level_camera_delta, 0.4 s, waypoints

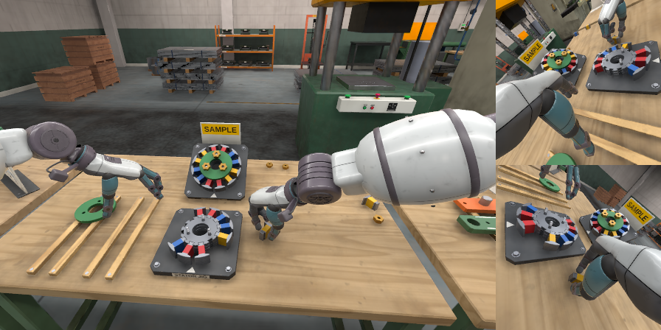R 48 489 446, 0 100 0, -68 0 74, 14, tips 21 34 153, 23 82 155, 9 54 93. L -330 443 506, 1 100 1, -81 1 -59, 119, tips 21 14 152, 30 -128 154, 5 -130 154. Base. Head 4 32. Camera 520, 0 53 85, 100 0 0

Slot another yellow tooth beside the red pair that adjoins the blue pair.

R500500500500500500489t500508500i501492500m500500500 L500500500t500500500i500498499m500500500 B500500500
